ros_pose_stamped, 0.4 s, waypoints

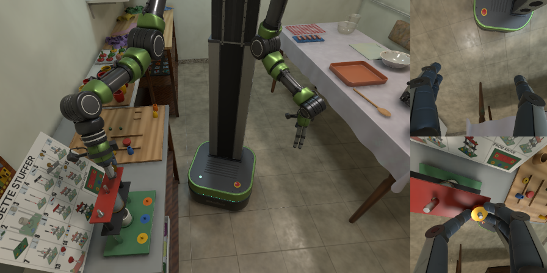R 708 -247 231, -15 -12 -98, -74 -64 20, 21, tips 0 -20 145, 12 17 146, -12 19 147. L 171 390 24, 0 0 -100, -100 0 0, 126, tips 0 75 145, 12 -74 147, -12 -74 147. Base. Camera 1054 168 809, -68 -20 -70, -26 97 -2
right_pose: {position: {x: 0.7080, y: -0.2468, z: 0.2314}, orientation: {x: 0.905, y: -0.413, z: -0.045, w: 0.089}}
right_gripper: {position: 0.0207}
right_thumb: {thumb_x: 0.0000, thumb_y: -0.0198, thumb_z: 0.1451}
right_index: {index_x: 0.0115, index_y: 0.0171, index_z: 0.1463}
right_middle: {middle_x: -0.0115, middle_y: 0.0190, middle_z: 0.1466}
left_pose: {position: {x: 0.1707, y: 0.3901, z: 0.0239}, orientation: {x: 0.708, y: -0.706, z: 0.001, w: 0.001}}
left_gripper: {position: 0.1261}
left_thumb: {thumb_x: 0.0000, thumb_y: 0.0752, thumb_z: 0.1454}
left_index: {index_x: 0.0115, index_y: -0.0741, index_z: 0.1465}
left_middle: {middle_x: -0.0115, middle_y: -0.0741, middle_z: 0.1465}
base: {forward: 0.0000, left: 0.0000, turn_left: 0.000}

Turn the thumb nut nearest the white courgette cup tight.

right_pose: {position: {x: 0.7086, y: -0.2475, z: 0.2323}, orientation: {x: 0.756, y: -0.648, z: -0.062, w: 0.072}}
right_gripper: {position: 0.0059}
right_thumb: {thumb_x: 0.0000, thumb_y: -0.0074, thumb_z: 0.1408}
right_index: {index_x: 0.0115, index_y: 0.0106, index_z: 0.1443}
right_middle: {middle_x: -0.0115, middle_y: 0.0107, middle_z: 0.1440}
left_pose: {position: {x: 0.1703, y: 0.3901, z: 0.0240}, orientation: {x: 0.708, y: -0.706, z: 0.001, w: 0.000}}
